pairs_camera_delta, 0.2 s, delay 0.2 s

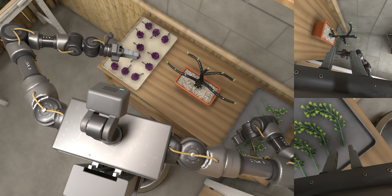R 497 236 1140, 10 42 90, -92 39 -8, 27. L -57 -209 1035, 96 14 24, 25 -8 -97, 36. Base. Camera 1983, -4 -28 -96

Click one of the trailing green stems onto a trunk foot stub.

R: position x=-1 y=+12 z=+27 | base forward=+0 left=+0 turn_left=+0.0
